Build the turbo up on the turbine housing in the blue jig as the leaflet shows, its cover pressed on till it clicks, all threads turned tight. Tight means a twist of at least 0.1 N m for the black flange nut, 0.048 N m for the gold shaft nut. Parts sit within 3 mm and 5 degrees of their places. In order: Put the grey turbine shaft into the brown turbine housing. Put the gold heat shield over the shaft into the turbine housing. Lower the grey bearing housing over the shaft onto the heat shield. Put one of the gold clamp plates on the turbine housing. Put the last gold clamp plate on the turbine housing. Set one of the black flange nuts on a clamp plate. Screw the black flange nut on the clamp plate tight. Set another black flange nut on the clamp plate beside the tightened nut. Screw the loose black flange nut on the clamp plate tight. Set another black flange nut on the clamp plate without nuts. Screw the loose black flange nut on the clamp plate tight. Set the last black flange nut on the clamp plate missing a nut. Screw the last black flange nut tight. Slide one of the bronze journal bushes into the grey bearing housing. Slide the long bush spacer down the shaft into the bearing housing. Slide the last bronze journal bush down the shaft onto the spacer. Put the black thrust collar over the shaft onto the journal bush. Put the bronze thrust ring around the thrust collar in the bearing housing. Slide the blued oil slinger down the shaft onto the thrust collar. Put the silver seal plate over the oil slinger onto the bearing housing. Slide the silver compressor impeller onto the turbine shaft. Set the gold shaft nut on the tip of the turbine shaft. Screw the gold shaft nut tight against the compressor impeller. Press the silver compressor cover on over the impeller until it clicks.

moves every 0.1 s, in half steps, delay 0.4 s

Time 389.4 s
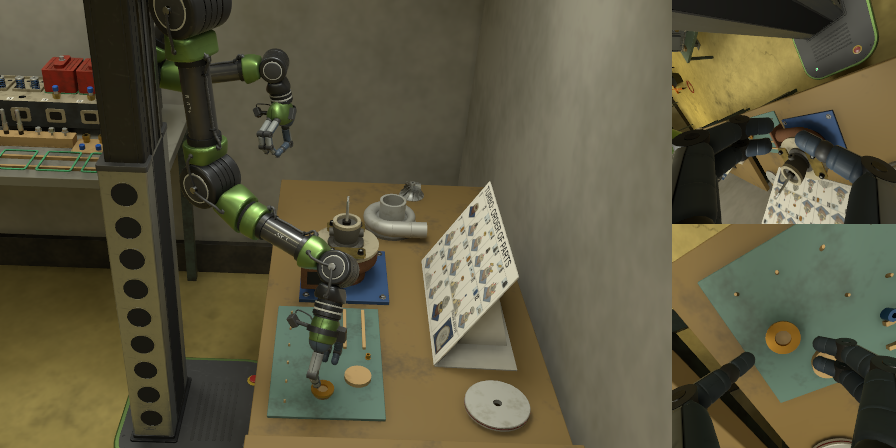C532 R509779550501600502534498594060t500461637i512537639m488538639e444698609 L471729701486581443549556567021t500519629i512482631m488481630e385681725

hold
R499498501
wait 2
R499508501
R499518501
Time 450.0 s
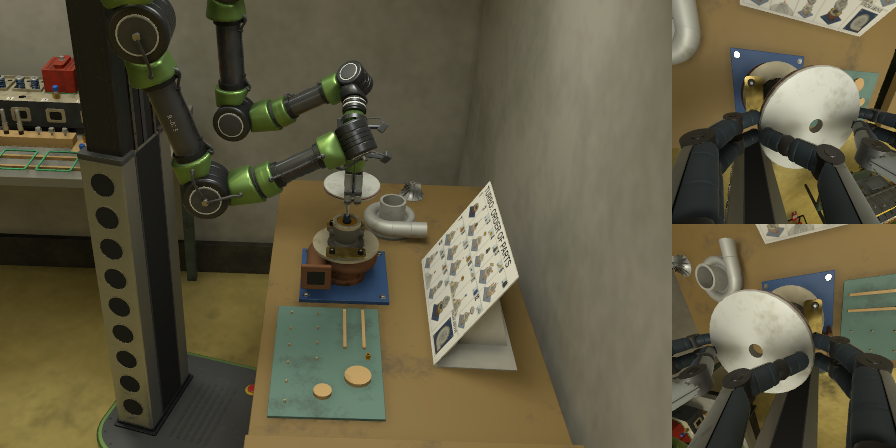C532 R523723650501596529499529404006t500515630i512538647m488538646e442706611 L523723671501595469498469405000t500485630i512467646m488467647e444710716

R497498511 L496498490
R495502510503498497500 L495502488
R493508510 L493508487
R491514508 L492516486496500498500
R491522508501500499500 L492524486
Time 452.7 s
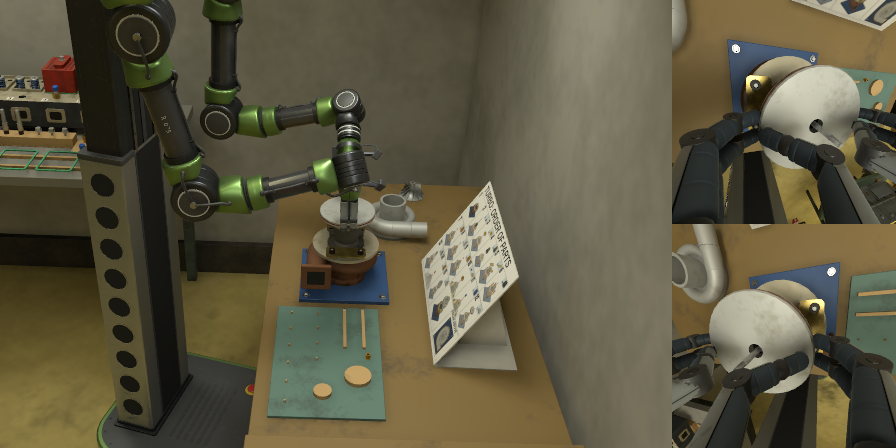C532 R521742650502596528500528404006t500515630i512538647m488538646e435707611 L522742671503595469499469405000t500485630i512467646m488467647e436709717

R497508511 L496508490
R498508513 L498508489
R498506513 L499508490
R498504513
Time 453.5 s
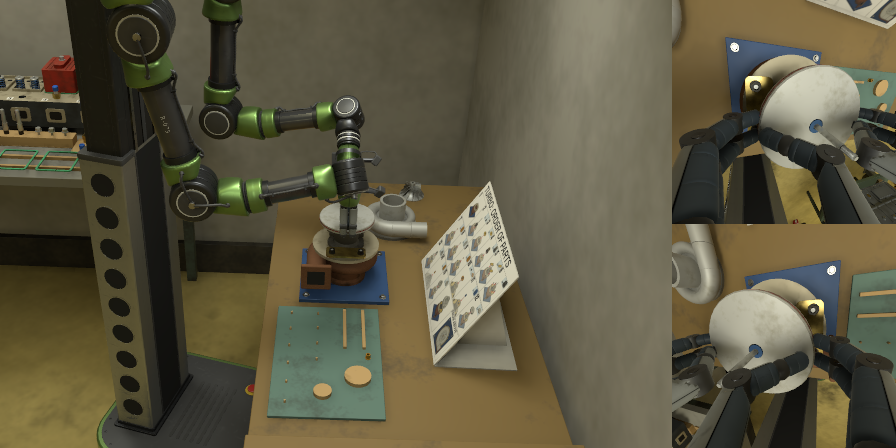C532 R521746650502596528500528404006t500515630i512538647m488538646e434708611 L521747671503595469499469405001t500485630i512467646m488467647e435709717

R497498508 L497496494
R497498503 L497496500
R496496493 L497496508
R496492481 L498492518
R497480467 L497480532
R497464453 L497462547i500491502m500492501
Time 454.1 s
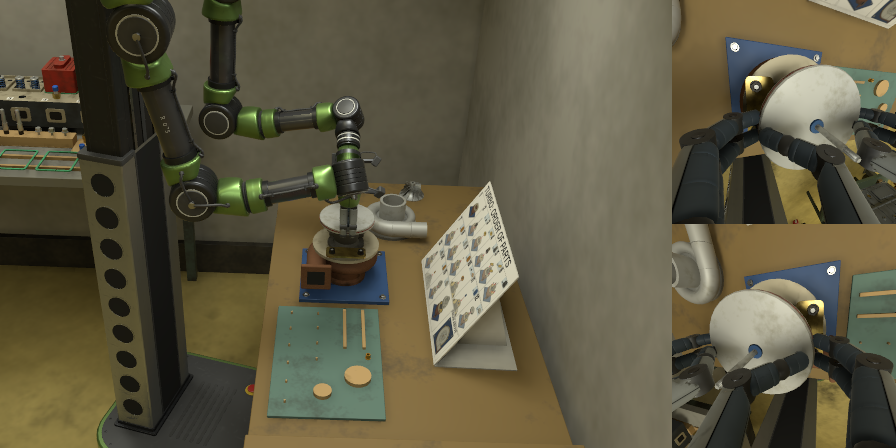C532 R521747650502596528500528404005t500515630i512537647m488538646e434708611 L521747671503595469499469405000t500485630i512467646m488467647e435709717

R499440441501500499500i499495499m500495499 L496442561i500480503m500478502
R500426435i500498499m500497499 L498428565i500486503m500483503
R499432446i500499500 L498432554i500496500m500495500
R497458467 L497456532i500503500m500504500
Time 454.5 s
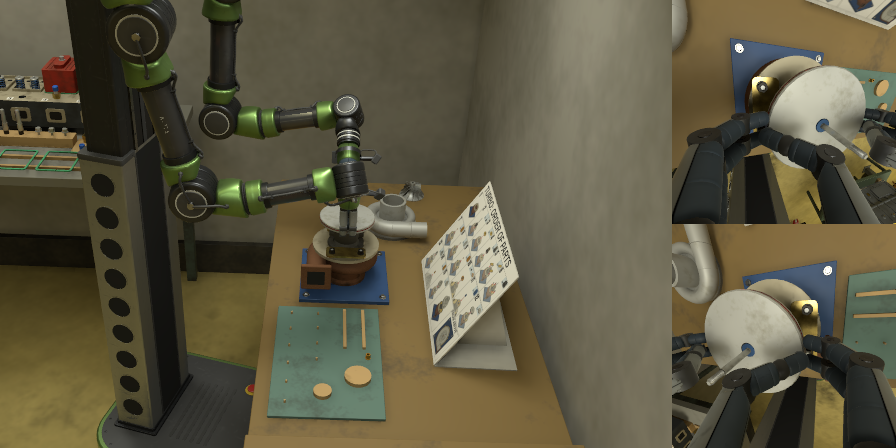C532 R521746647502596529500529404000t500515630i512525645m488525644e434708610 L521746674503595468498468405000t500485630i512479644m488479645e435709717

R496482487i500499500 Li500503499
Lm500503500
hold
Lt500501501
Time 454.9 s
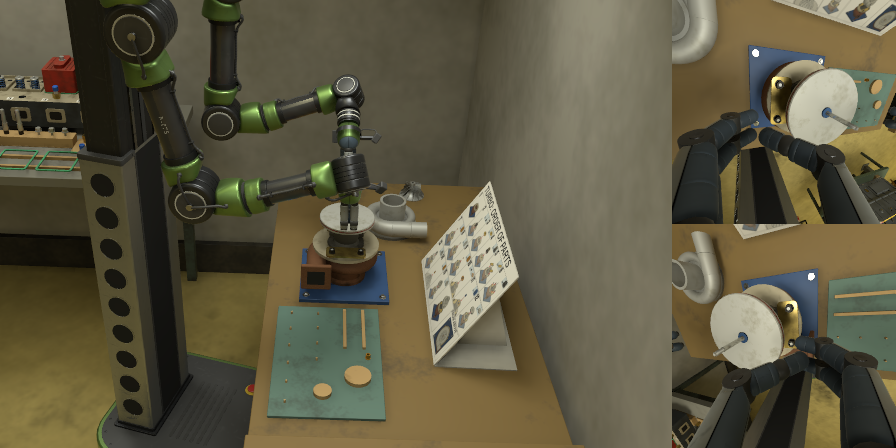C532 R521735637503595530500530405000t500515630i512520644m488520643e436707608 L521735685503594467498467405004t500485630i512464647m488463647e436709716

Lt500513510i500493502m500493502
Lt500538520i500479504m500480503
Lt500571519i500468502m500470502
Lt500574507i500467498m500468498
Lt500556496i500477496m500476496
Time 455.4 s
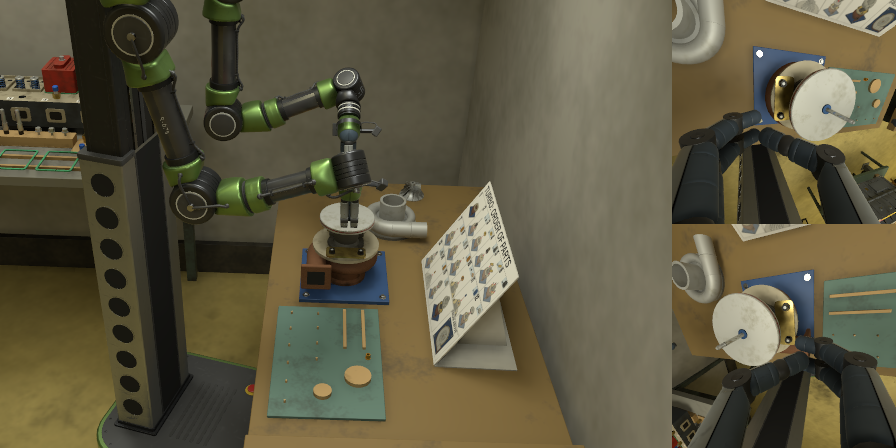C532 R521733635503595530500530405000t500515630i512520644m488520643e436707608 L521733686503595468498468405001t500485630i512467646m488467647e437709715

Lt500529493m500487497
hold
Rm500499500
R496500496499502499500 L501500501500498500500t500496500i500505500m500505500
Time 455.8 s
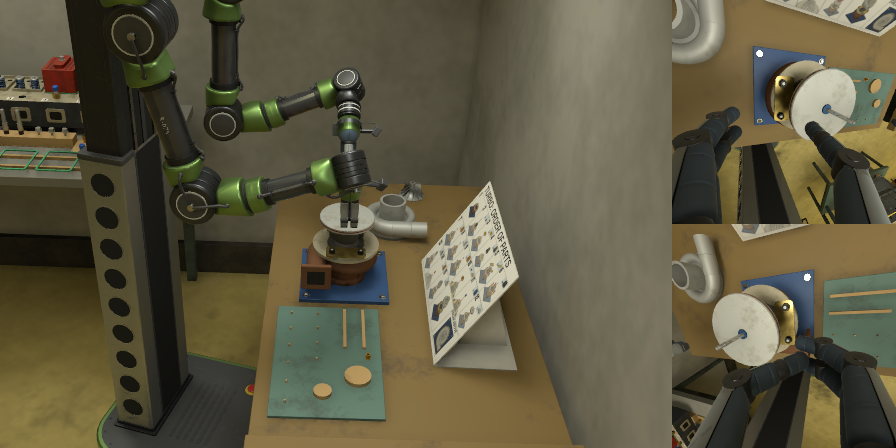C532 R521733635503595530500530405000t500515630i512520644m488520643e436707608 L521733686503595468498468405091t500546652i512438650m488439650e437709715

R491506484493506498500 L511508509501492501500t500489500i500512500m500512500
R481514465486512497500 L526518519504482507500t500489500i500512500m500511500
R468524437473522495500 L548532537507466513500t500490499i500511499m500510499
R455530408461530493500 L570546555509452519500t500490500i500511500m500511500
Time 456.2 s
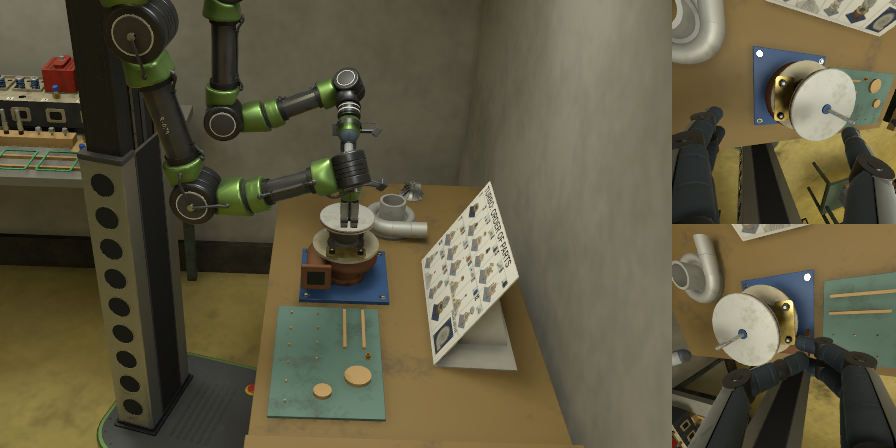C532 R521733635503595530500530405000t500515630i512520644m488520643e436707608 L521733686503595468498468405126t500575646i512426647m488426647e437709715

R442530388452538493500 L582556568511442520500t500489500i500512500m500511500
R432522377449540493500 L589558578512436522500t500489500i500512500m500512500
R427510377449540493500 L588558585513436520500t500490500i500505500m500504500
R421498377449538493500 L584558591514434517500t500496500i500504500m500504500
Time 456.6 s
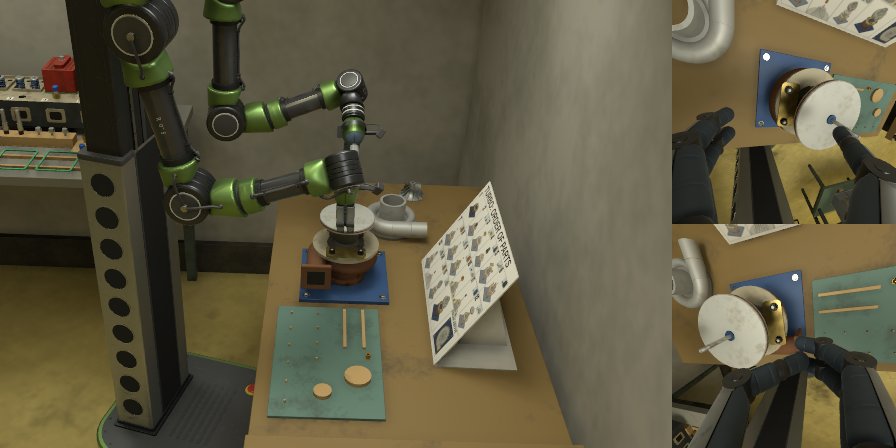C532 R519735630506597523495523403000t500515630i512520644m488520643e432708608 L526736689502595470508470405107t500563646i512440647m488439647e439710715

R417486381449538493500 L580558595512436516500t500501500i500501500m500500499
R411476384448536494500 L576556599514436515500t500488499i500511500m500511500
R406464391451536494500 L573552604512436513500t500498500i500501500m500503500
R405454398452534495500 L568548609514436512500t500483498i500513499m500513499
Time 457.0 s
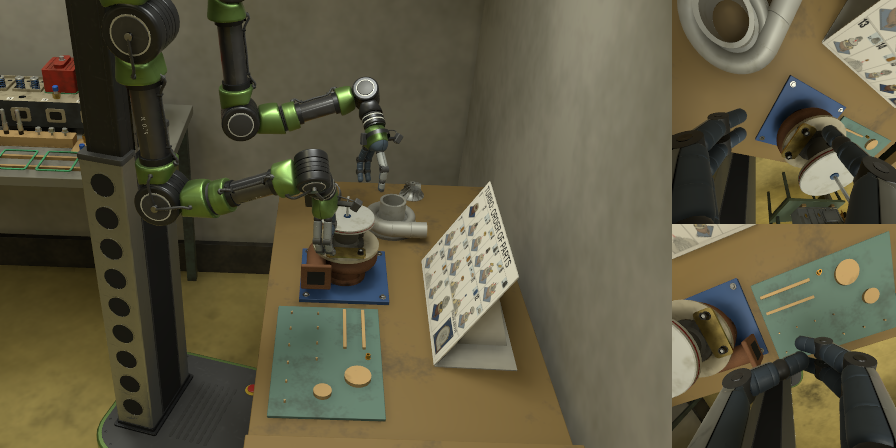C532 R509740609512599493473496404000t500515630i512520644m488520643e416710609 L540746702499597476545479413081t500550646i512452647m488451647e449709717

R407448406455532496500 L564546613514438509500t500504500i500496500m500497500
R411448416458528498500 L559544617515440508500i500496500
R429454435466522499500 L554542619514442506500
R448466456477516499500 L549538623514442503500m500497500
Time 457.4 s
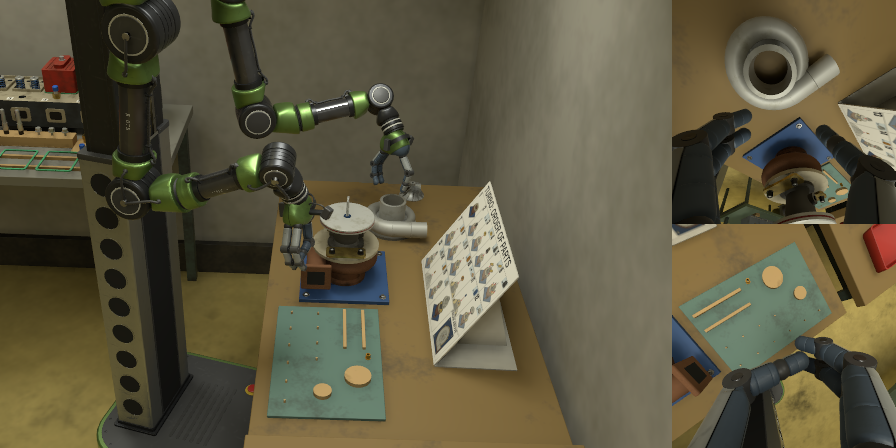C532 R494736588511592462452471417000t500515630i512520644m488520643e400708613 L554756719496598482576491436068t500543646i512458647m488457647e459708720

R473480476 L544534626514442501500
R486492491494504500500 L539530627516444499500
L534526624516448499500
L527520617514454498500
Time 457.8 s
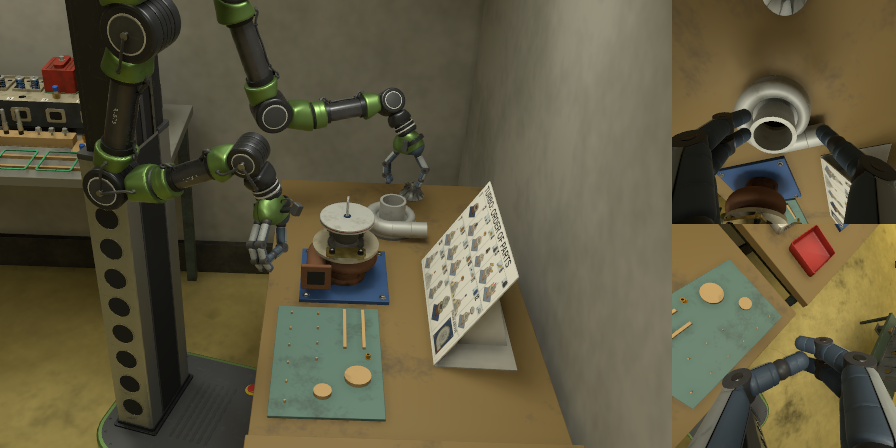C532 R479727573504580440439454436000t500515630i512520644m488520643e388706617 L565764739496599488594500467073t500545646i512456647m488455647e469706724

L518514593513464496500
L512508566510476496500
L504502534
hold
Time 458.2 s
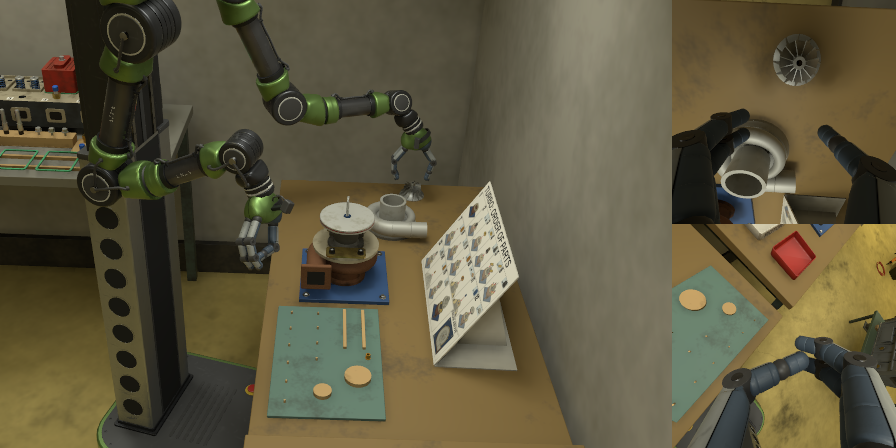C532 R475725570502576436436451440000t500515630i512520644m488520643e386705618 L573770761498600494600502500075t500547646i512455647m488455647e478702730

L499498501501498499500
L499498499
hold
hold
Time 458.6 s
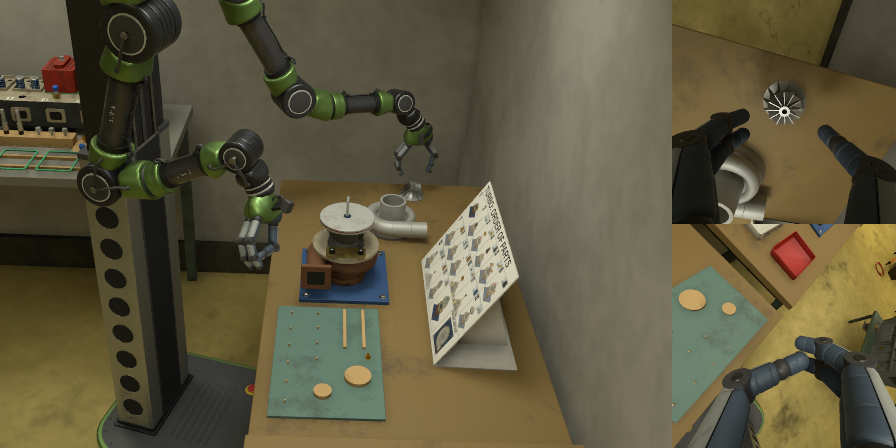C532 R475725570501576435436451441000t500515630i512520644m488520643e386705618 L576773774500600499599500517075t500547646i512455647m488455647e482700734

hold
R497500497 L497496497
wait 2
R497500497
hold
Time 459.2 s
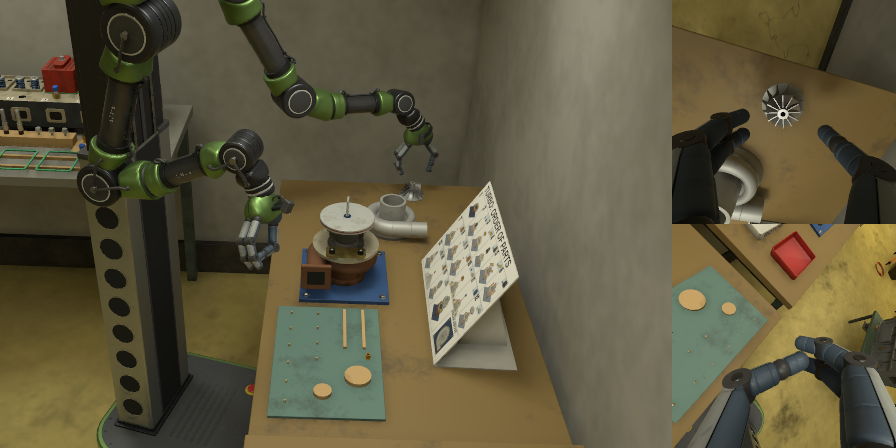C532 R475725570501576435436451441000t500515630i512520644m488520643e386705618 L576773774500600500598500518075t500547646i512455647m488455647e482700734

hold
L499500499
L499508499
L497520500
L497540500
L497554500
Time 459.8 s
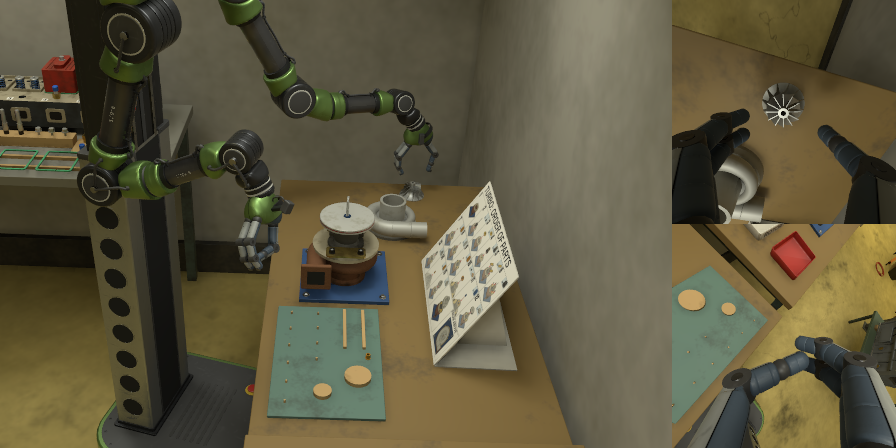C532 R475725570502576435436451441000t500515630i512520644m488520643e386705618 L576772774500600500598500518075t500547646i512455647m488455647e482700734

L497560500
L497556500
L497540500
L499526499
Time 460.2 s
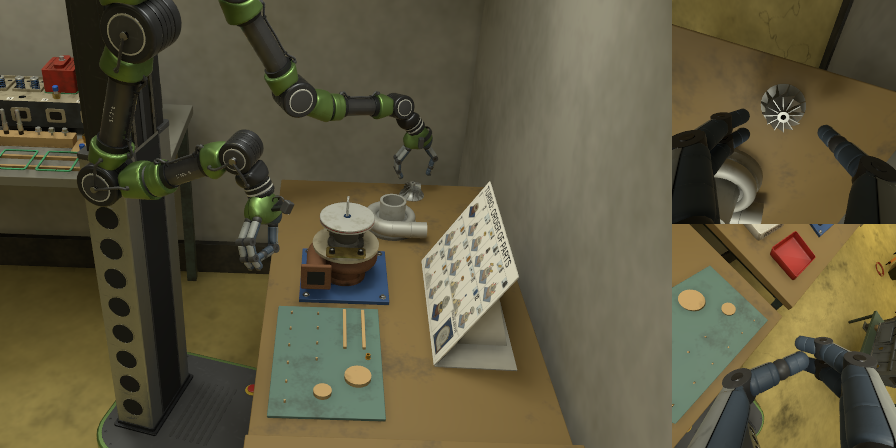C532 R475725570502576435436451441000t500515630i512520644m488520643e386705618 L576777774500600500598500518075t500547646i512455647m488455647e483699735

hold
L499502499
hold
hold
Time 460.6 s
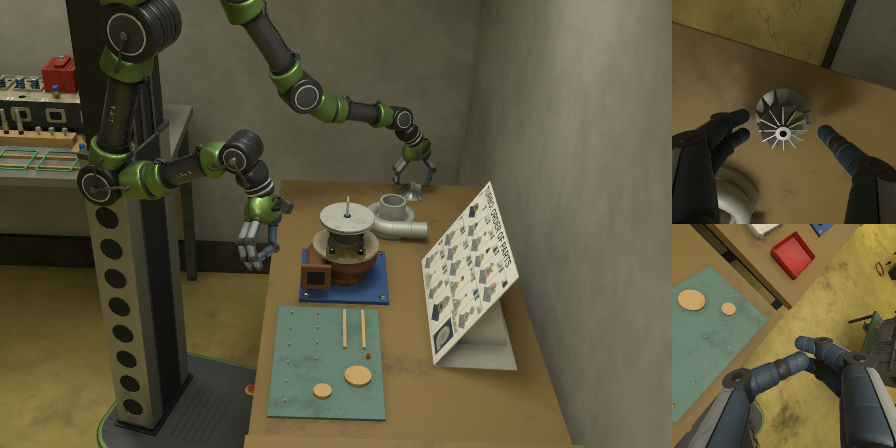C532 R475725570501576435436451441000t500515630i512520644m488520643e386705618 L576786774500600500598500518075t500547646i512455647m488454647e486697736

Lt500495500i500505500m500505500
hold
Lt500495500i500505500m500505500
Lt500495500i500505500m500505500
Lt500495500i500505500m500505500
Lt500495500i500505500m500505500
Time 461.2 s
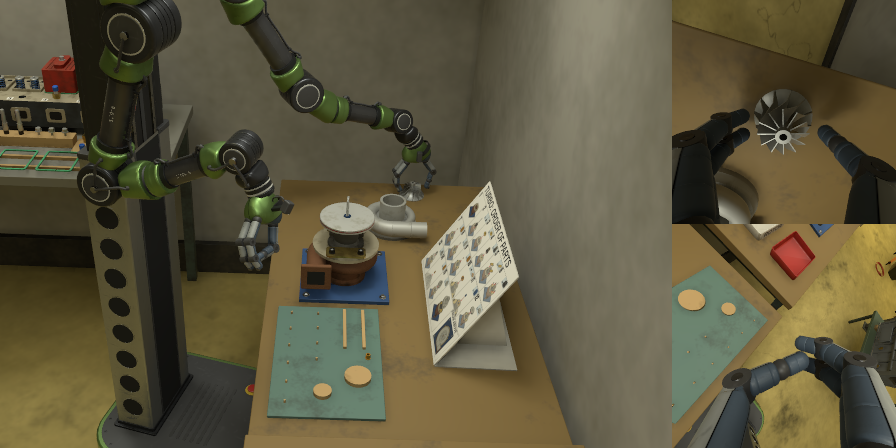C532 R475725570501576435436451441000t500515630i512520644m488520643e386705618 L576787774500600500598500518074t500546646i512455647m488455647e487697737

Lt500495500i500505500m500505500
Lt500495500i500505500m500505500
Lt500495500i500505500m500505500
Lt500495500i500505500m500505500
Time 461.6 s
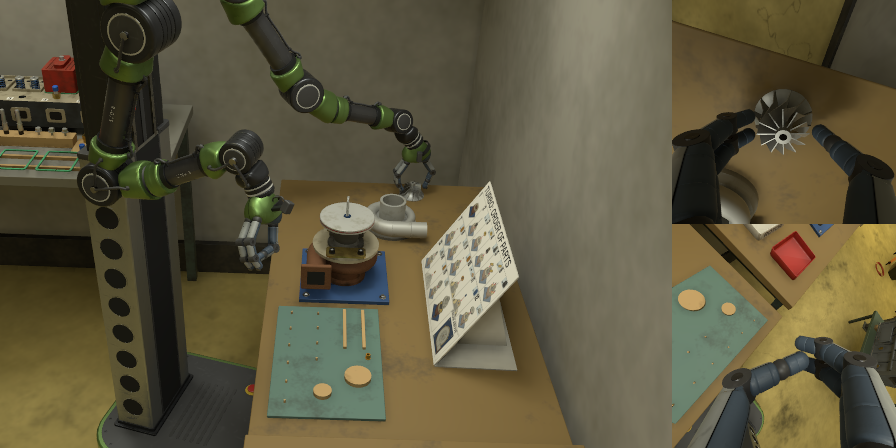C532 R475725570501576435436451441000t500515630i512520644m488520643e386705618 L576787774500600500598500518061t500539646i512461647m488461647e487697737

Lt500500499i500505500m500500499
Lt500496499i500503499m500503499
Lt500491498i500505499m500506499
Lt500487497i500507498m500509499
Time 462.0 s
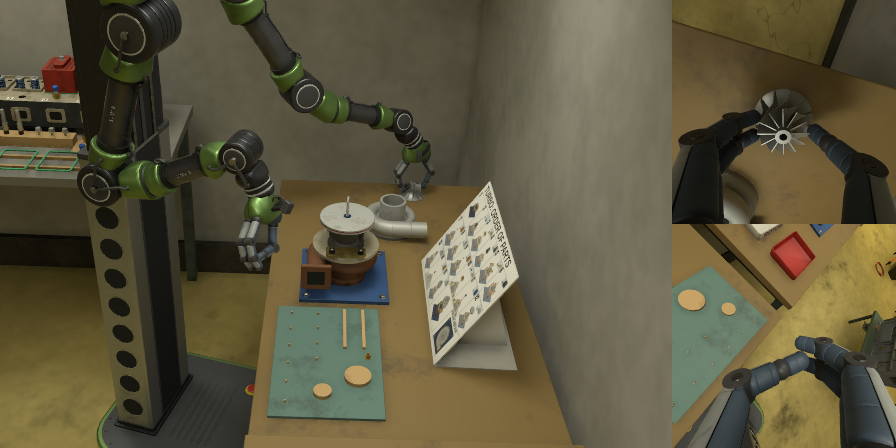C532 R475725570501576435436451441000t500515630i512520644m488520643e386705618 L576787774500600500598500518050t500534646i512467647m488466647e487697737

hold
Li500508499m500509499
Lt500489498
Li500509498
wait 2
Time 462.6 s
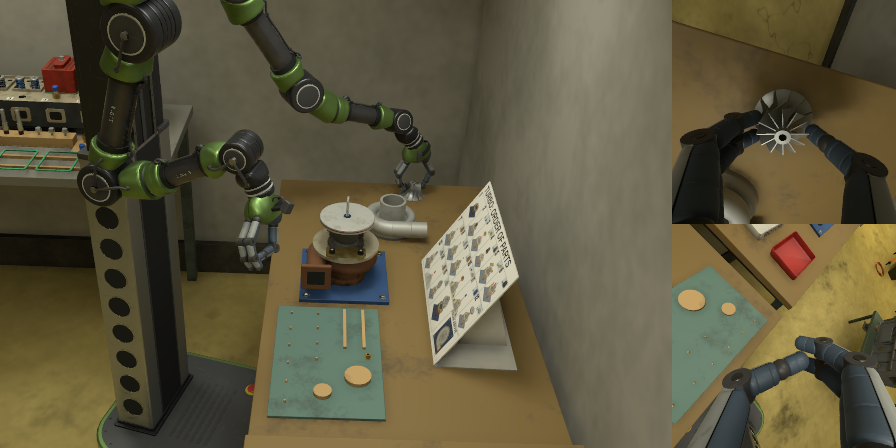C532 R475725570501576435436451441000t500515630i512520644m488520643e386705618 L576787774500600500598500518048t500532645i512468646m488467646e487697737

L499494499
L497486497
L496470496500502500500
L490452490500504500500
L483432472500510500500
L471416451500518500500
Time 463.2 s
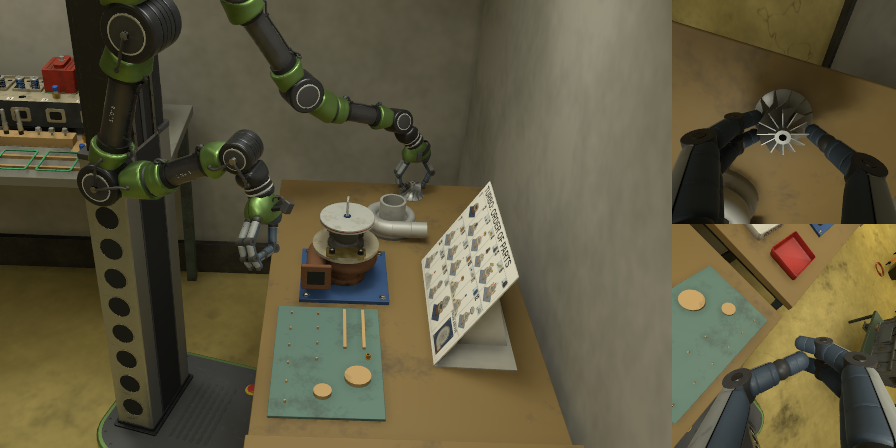C532 R475725570501576435436451441000t500515630i512520644m488520643e386705618 L576787774500600500598500518048t500532645i512468646m488467647e487697737

L460406428500526500500
L452400413500534500500
L447400405500536500500
L445398403500538500500
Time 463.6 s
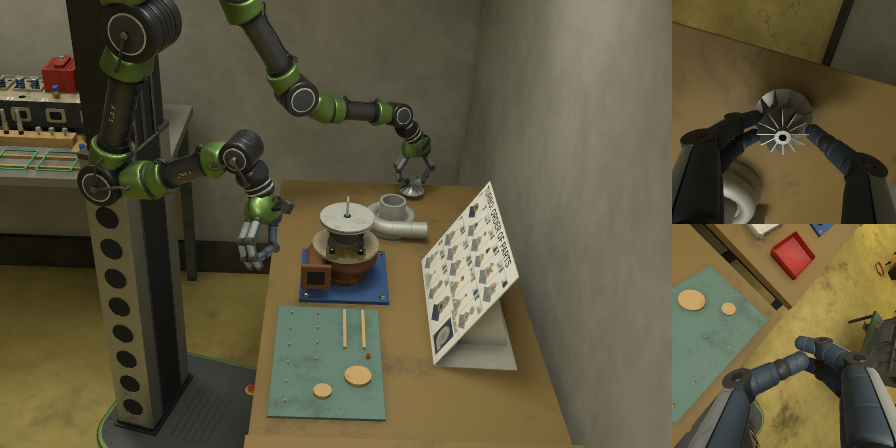C532 R475725570501576435436451441000t500515630i512520644m488520643e386705618 L575781773500600500599500515048t500532645i512468646m488467647e483699734

L444400402499538501500
L447398402499538501500
L445400403499538501500
L447400402499538501500
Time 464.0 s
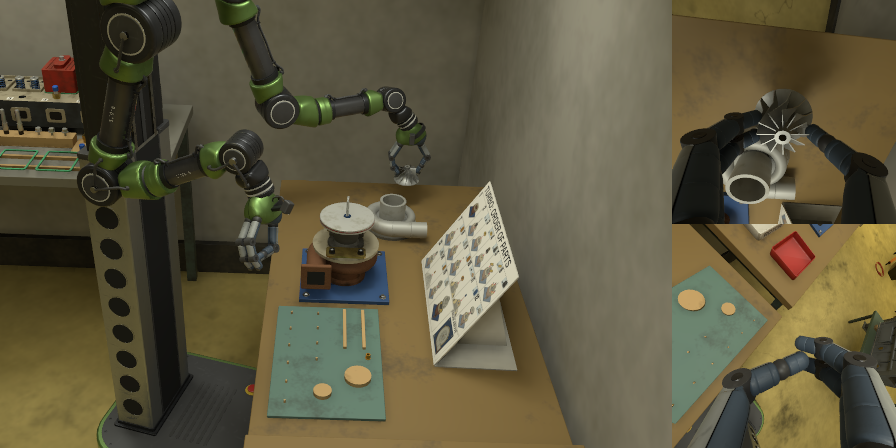C532 R475725570501576435436451441000t500515630i512520644m488520643e386705618 L568764759501600500600499498048t500532645i512468646m488467647e470705727

L445400403499538501500
L447400402499538501500
L446402400499538501500
L444410399499538501500
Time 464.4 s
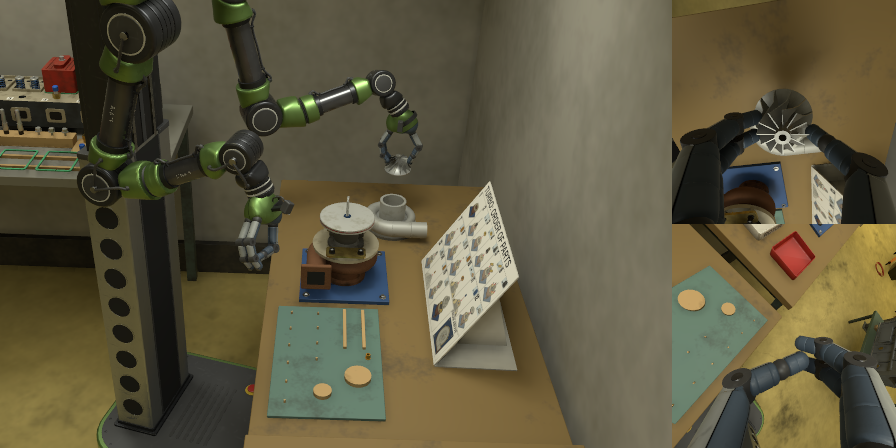C532 R475725570501576435436451441000t500515630i512520644m488520643e386705618 L559747743501600501597499476048t500532645i512468646m488467647e460708721

L440426392499540501500
L436444384499540501500
L432466377499538501500
L428482373499538501500
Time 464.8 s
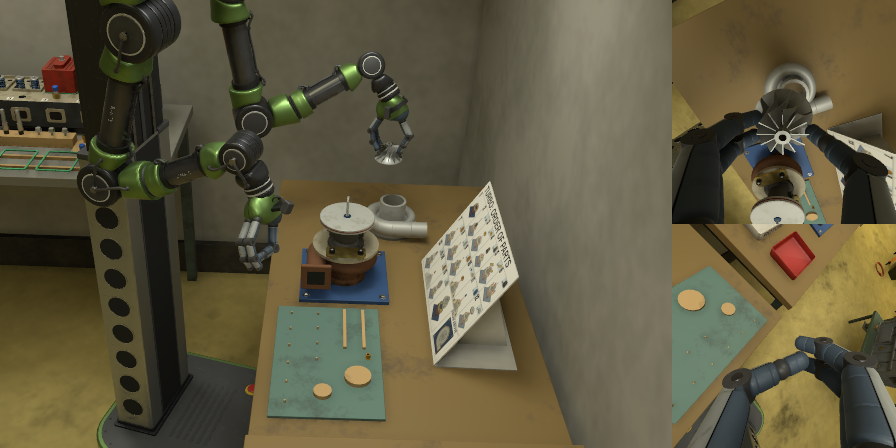C532 R475725570501576435436451441000t500515630i512520644m488520643e386705618 L549730726501600501589500455048t500532645i512468646m488467647e456709718

L428494370499538501500
L428498370499538501500
L428500370499538501500
L428500370499538501500
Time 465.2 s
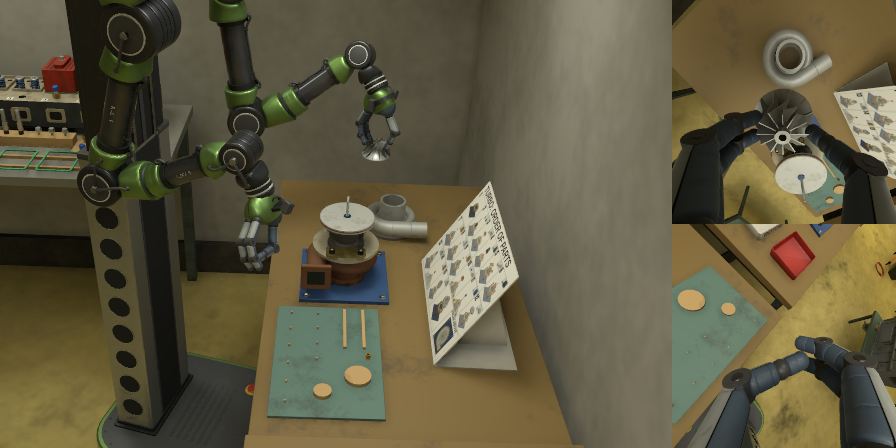C532 R475725570501576435436451441000t500515630i512520644m488520643e386705618 L539720707501600501576500435048t500532645i512468646m488467647e452709716

L428500367499538501500
L430502372497536500500
L440506389497532500500
L451512412497526500500
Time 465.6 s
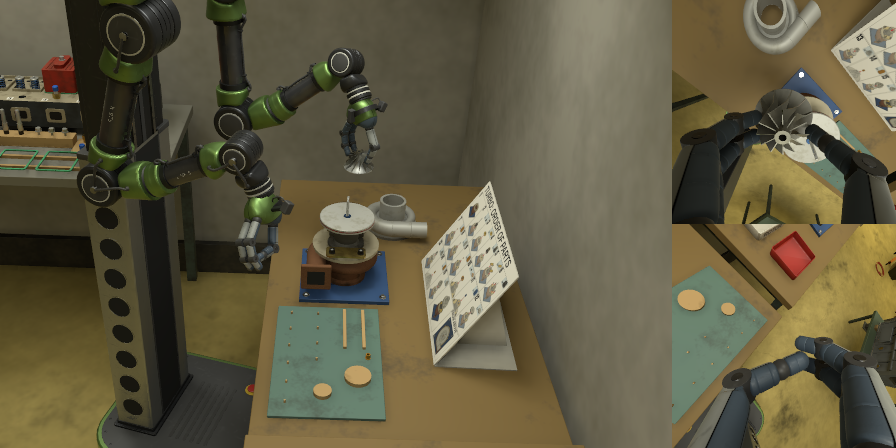C532 R475725570501576435436451441000t500515630i512520644m488520643e386705618 L526719685500600501560501420048t500532645i512468646m488467647e445710716

L469516444499516501500
L483516470499508501500
L493510490
hold
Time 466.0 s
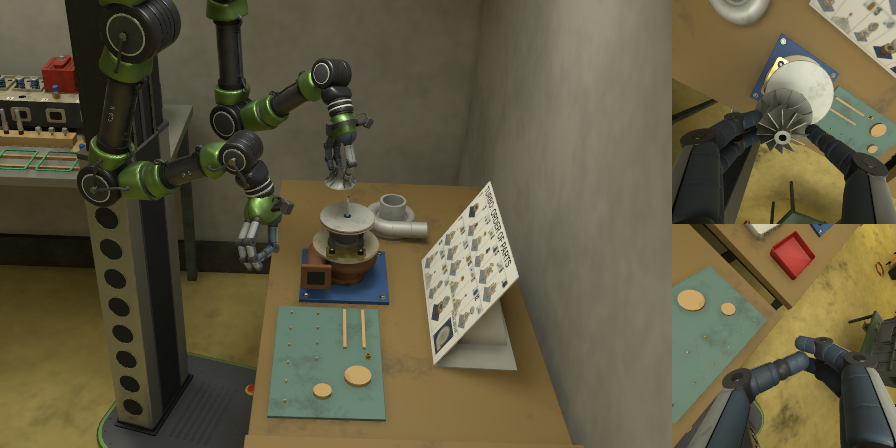C532 R475725570501576435436451441000t500515630i512520644m488520643e386705618 L515719663501600501541500409048t500532645i512468646m488467647e444710716

hold
hold
hold
hold
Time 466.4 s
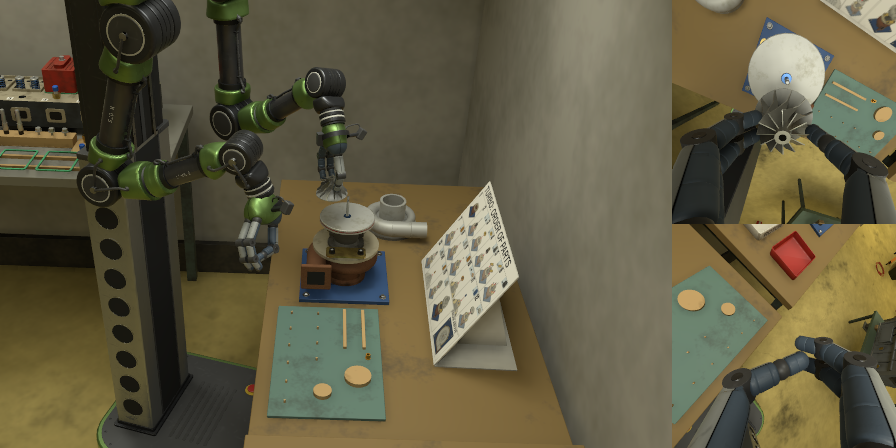C532 R475725569502576435436451440000t500515630i512520644m488520643e386705618 L511722656500600501535500406048t500532645i512468646m488467647e444710716

L499500501
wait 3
L506498503
L514500506
L531500512
L540502517
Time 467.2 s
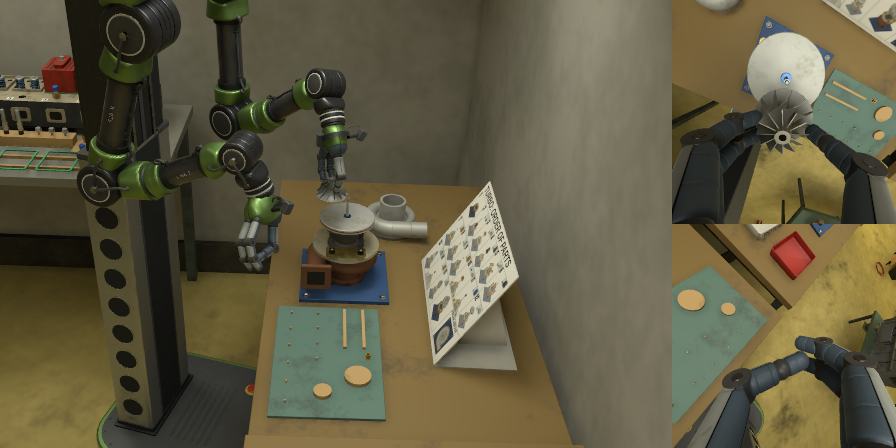C532 R475725570502576435436451441000t500515630i512520644m488520643e386705618 L511722656500600500535500406048t500532645i512468646m488467647e444710716

L545504519500502500500
L540506517t500490499m500510498
L528506512
L515506508499500499500
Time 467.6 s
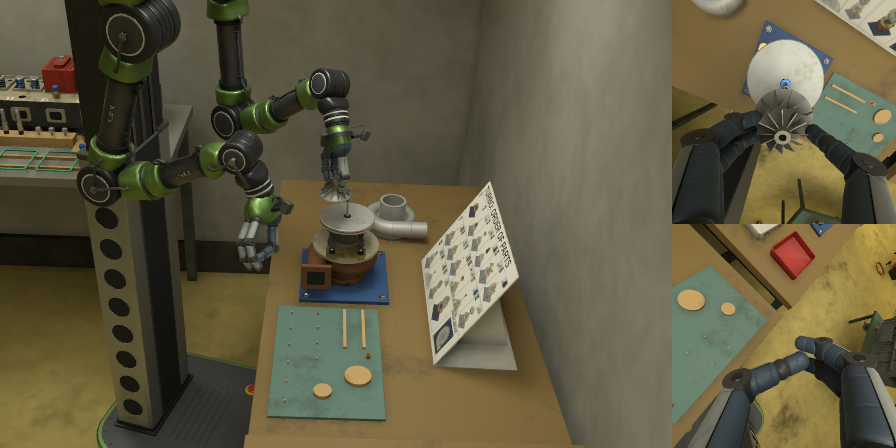C532 R475725570502576435436451441000t500515630i512520644m488520643e386705618 L514722657500600500535500406048t500532645i512468646m488467647e445710715

hold
hold
hold
hold
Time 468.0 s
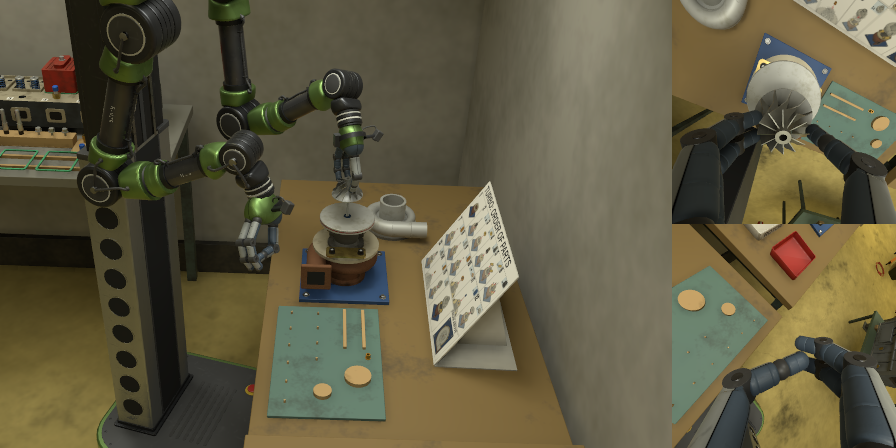C532 R475725570501576435436451440000t500515630i512520644m488520643e386705618 L521724660500600500534500406048t500533646i512468646m488467646e449709713

hold
L499500501
L499504501
L497508500
L497510500
L496512501
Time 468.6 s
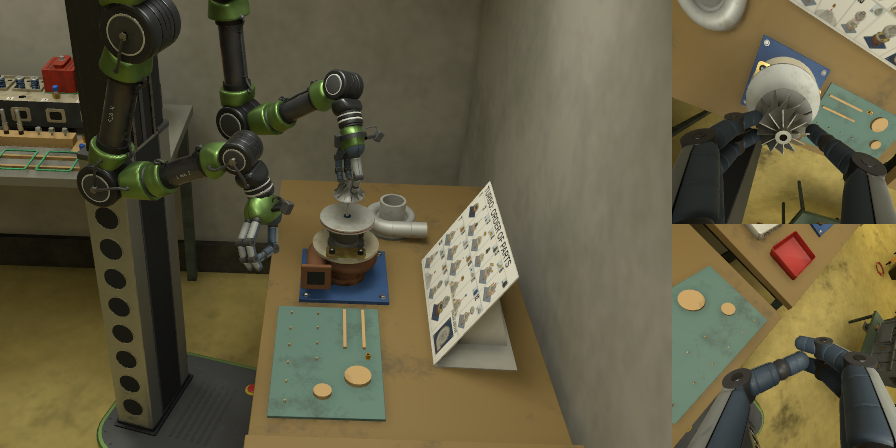C532 R475725570501576435436451441000t500515630i512520644m488520643e386705618 L521724660500600500534499406048t500533646i512469646m488467646e449709713

L497512503
L497512503
L499512501
L499512501
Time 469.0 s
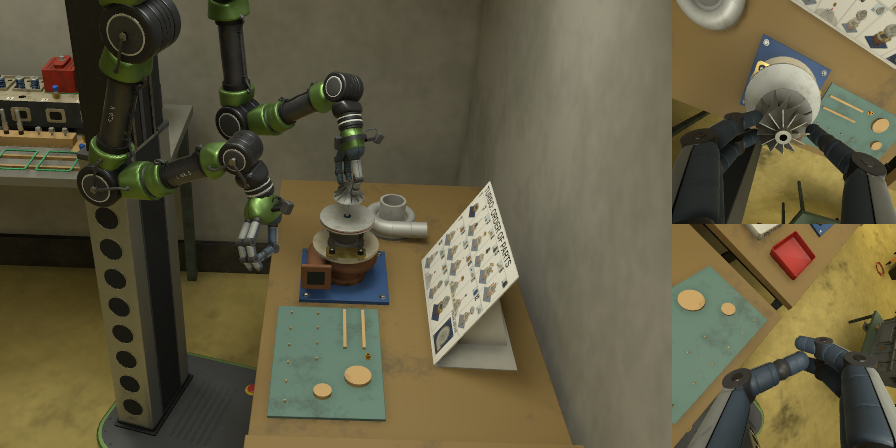C532 R475725570501576435436451441000t500515630i512520644m488520643e386705618 L521726660500600500534499406048t500533646i512469646m488467646e448710714

L497512500
L497514500
L497514500
L499512501
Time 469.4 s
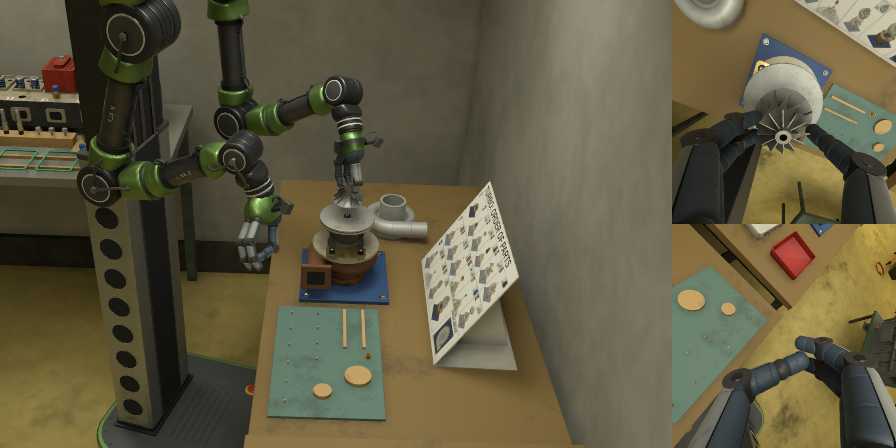C532 R475725570502576435436451441000t500515630i512520644m488520643e386705618 L521728660501600500534499406048t500533646i512469646m488467646e447710714

L499512501
L499512501
L499512501
L499512501
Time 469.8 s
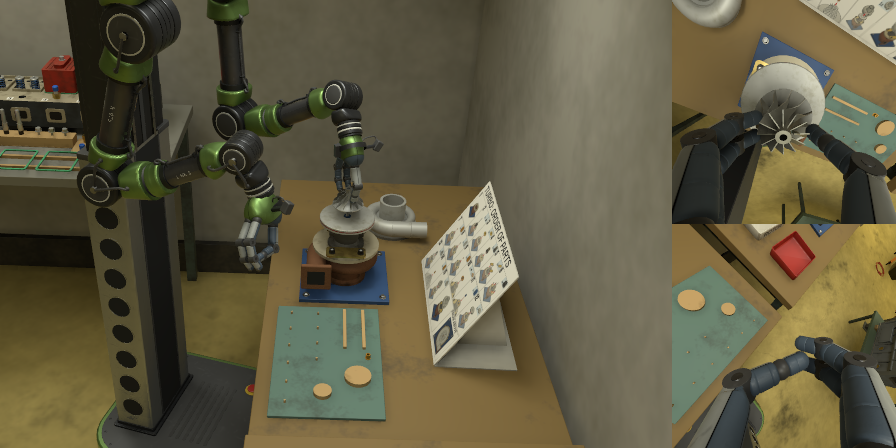C532 R475725570502576435436451441000t500515630i512520644m488520643e386705618 L521731660500600500534500406048t500533646i512469646m488468646e446710715

L497512503
L497514503
L496514501
L497514500
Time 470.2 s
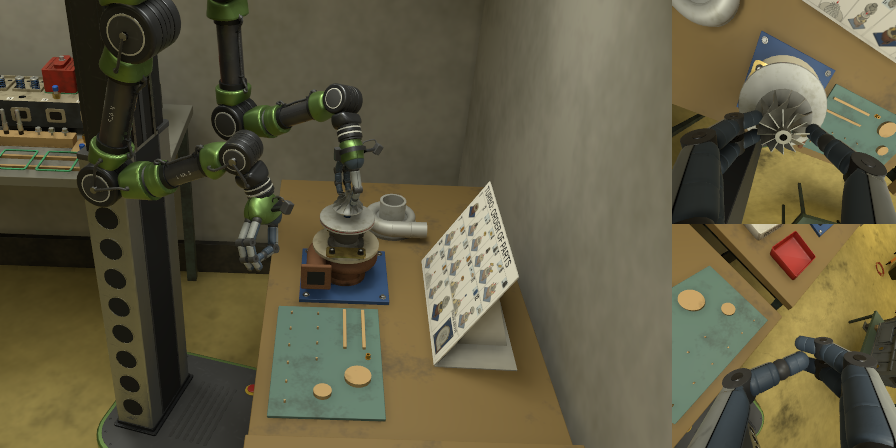C532 R475725570502576435436451441000t500515630i512520644m488520643e386705618 L521733660500600500534499406048t500533646i512469646m488468646e445710715

L499512501
L499512501
L499512501
L499510501
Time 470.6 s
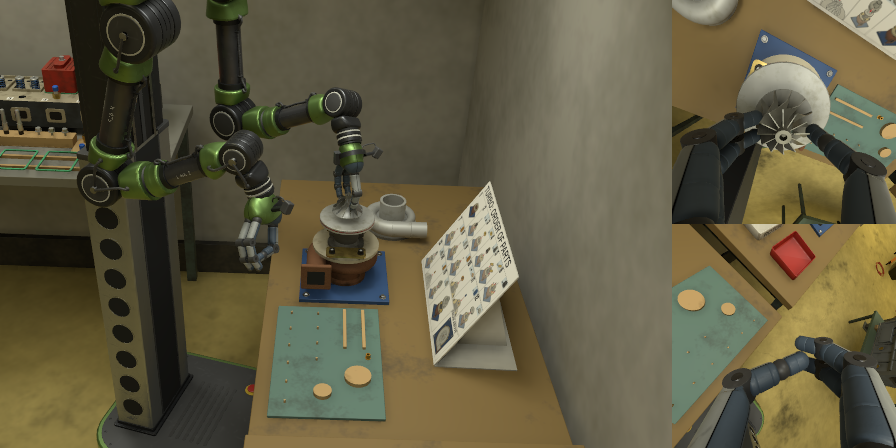C532 R475725570501576435436451441000t500515630i512520644m488520643e386705618 L521736660500600500534499406048t500533646i512469646m488468646e444710716

L499506501
L499502501
hold
hold
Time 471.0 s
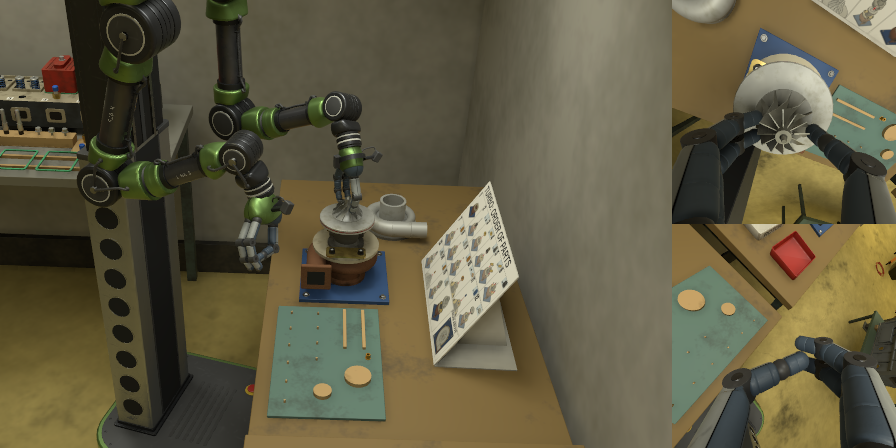C532 R475725570502576435436451441000t500515630i512520644m488520643e386705618 L521738660500600500534500406048t500533646i512469646m488468646e443710716

Rt500497504i500502501m500501501
Rt500478515i500515505m500514505
Rt500449522i500529506m500531507
Rt500427515i500545503m500545504
Rt500431502i500541498m500541499
Rt500454494m500527496
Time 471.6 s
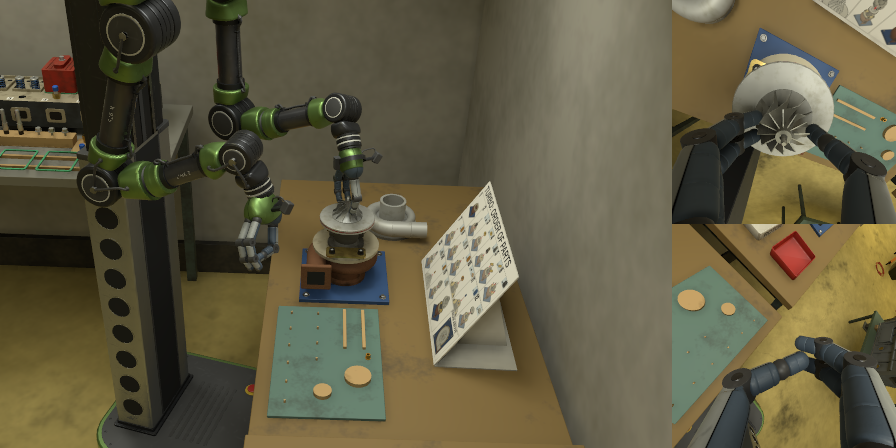C532 R475725570502576435436451441000t500515630i512520644m488520643e386705618 L521739660501600500534499406048t500533646i512469646m488468646e443710716

hold
Rm500504498
hold
R504506502t500507500i500492500m500492500 Lt500494499i500504500m500505499
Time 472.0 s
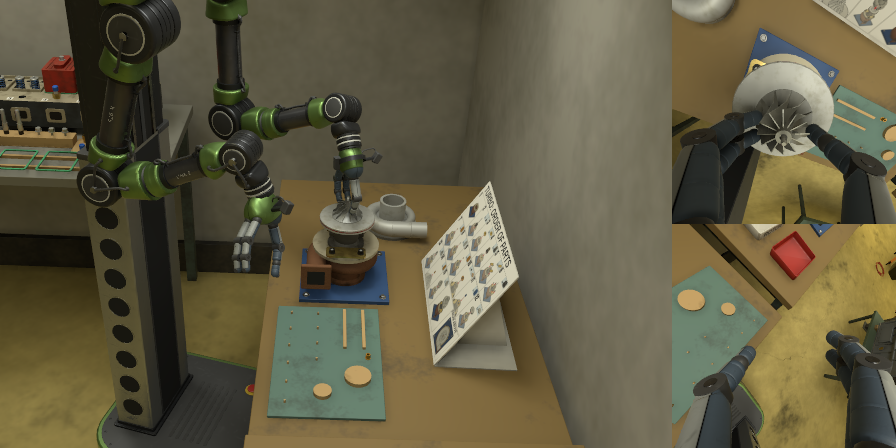C532 R475725570502576435436451441098t500447652i512562650m488562650e386705618 L521739660500600500534499406048t500533646i512469646m488468646e443710716

R515516502503502500500t500511500i500489500m500488500 Lt500499500i500501500m500501500
R537538504507504499500t500511499i500490499m500489499 Lt500502500i500498500m500498500
R561564506514504498500t500510499i500491499m500490499 L499502501t500503500i500497500m500497500
R580586507520506498500t500511499i500490499m500489499 Lt500504500i500496500m500496500
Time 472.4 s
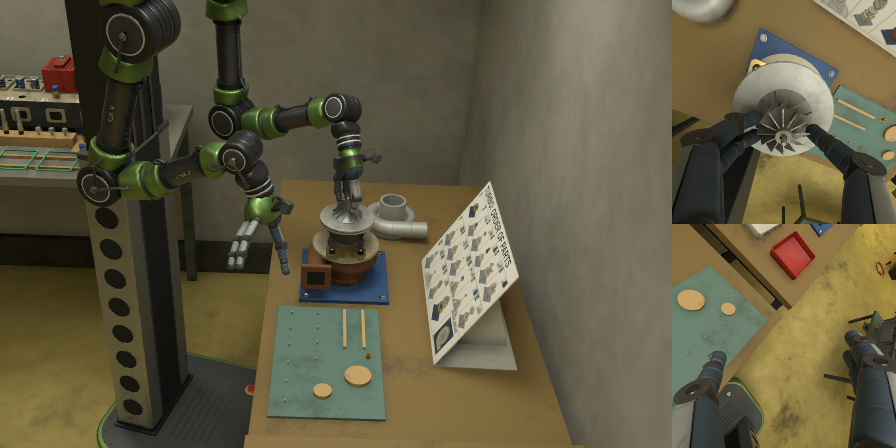C532 R475725570502576435436451441126t500426646i512573647m488573647e386705618 L521739660500600500534499406048t500533646i512469646m488468646e443710716

R593598509524508497500t500512500i500489500m500488500 Lt500508500i500492500m500492500
R599602509527510497500t500512500i500488500m500487500 L497496500t500508500i500492500m500492500
R600604511527512497500t500513496i500488497m500487495 L497488500i500493500
R601602512530514497500t500512492i500488494m500487491 L496472501
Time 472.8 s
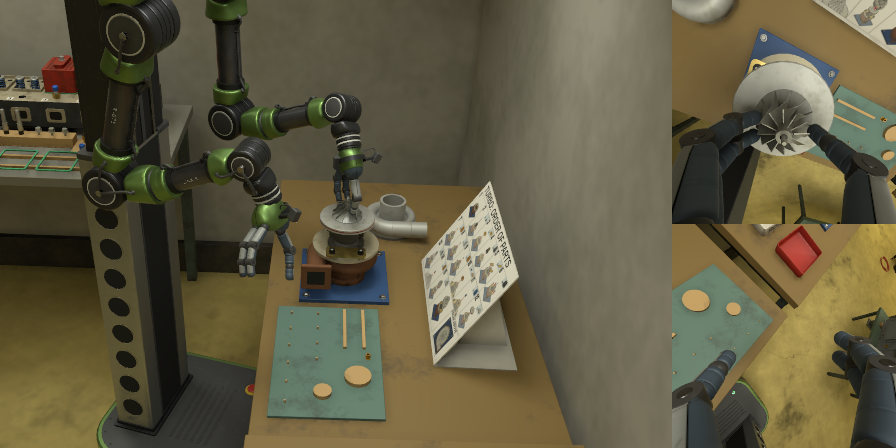C532 R481731570501579438435453440105t500438646i512561647m488560646e390706616 L521739660501600500534499406052t500535646i512467646m488466646e443710716

R601602515530518497500t500513486i500487487m500486485 L496452504
R604598518533520497500t500512488i500488487m500489489 L488440517501498499500
R605598519534524498500t500511491i500489490m500490493 L473440536504494496500
R607592521537526498500t500511496i500490495m500490497 L452454563509490492500
